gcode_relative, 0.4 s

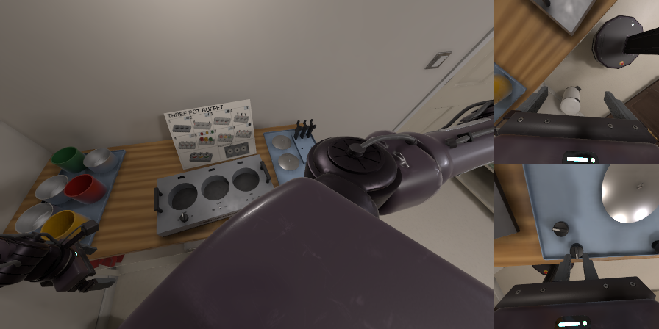R 69 -433 58, 0 0 -100, -61 -79 0, 22. L 435 193 215, 0 -1 -100, -100 -1 0, 110. Base. Head -49 55. Camera 100 -56 761, 37 -43 -82, -76 -65 0

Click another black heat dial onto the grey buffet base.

T1 G91 G1 X0.7 Y-0.1 Z-20.0 A0.3 B0.1 C0.1 S21.8
T2 G91 G1 X0.9 Y-0.5 Z-0.3
